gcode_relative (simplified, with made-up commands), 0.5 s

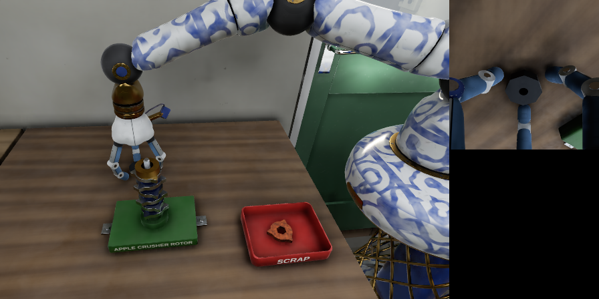R 666 -148 19, 1 0 -100, -19 98 0, 57, tips 0 -36 147, 32 18 147, -32 18 147. Base. Camera 562 390 478, -15 -78 -61, -99 14 6

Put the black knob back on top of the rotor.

G91 G1 X0.0 Y0.0 Z0.0 A0.0 B0.0 C0.0 S37.2
M100 (thumb) 0.0 7.3 0.0
M100 (index) -6.6 -3.8 0.0
M100 (middle) 6.6 -3.8 0.0
